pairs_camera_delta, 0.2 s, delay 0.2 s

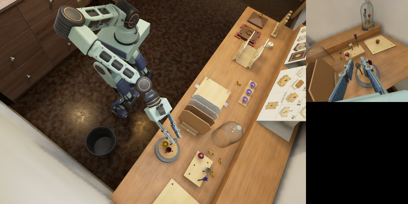R 96 156 860, 49 82 29, -75 57 -34, 28. Base. Camera 991, 11 -42 -90

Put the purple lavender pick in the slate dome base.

position x=+35 y=+35 z=-15 rotation rx=-1.1 ry=+4.1 rz=+10.0 | base forward=+0 left=+0 turn_left=+0.0
